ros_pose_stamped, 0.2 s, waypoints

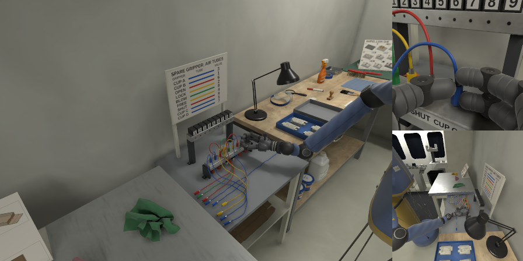R 848 -262 114, 94 33 -4, 33 -94 2, 1, tips 0 -14 159, 15 7 161, -15 13 161. Base. Camera 175 685 941, 63 -55 -54, -69 -72 -7
pose: {position: {x: 0.8482, y: -0.2621, z: 0.1140}, orientation: {x: -0.708, y: -0.128, z: -0.685, w: 0.112}}
gripper: {position: 0.0009}
thumb: {thumb_x: 0.0000, thumb_y: -0.0136, thumb_z: 0.1588}
index: {index_x: 0.0152, index_y: 0.0070, index_z: 0.1606}
middle: {middle_x: -0.0152, middle_y: 0.0126, middle_z: 0.1606}
base: {forward: 0.0000, left: 0.0000, turn_left: 0.000}

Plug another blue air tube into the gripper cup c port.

pose: {position: {x: 0.8469, y: -0.2621, z: 0.1043}, orientation: {x: -0.710, y: -0.128, z: -0.683, w: 0.112}}
gripper: {position: 0.0000}
thumb: {thumb_x: 0.0000, thumb_y: -0.0004, thumb_z: 0.1504}
index: {index_x: 0.0152, index_y: -0.0042, index_z: 0.1537}
middle: {middle_x: -0.0152, middle_y: 0.0008, middle_z: 0.1537}
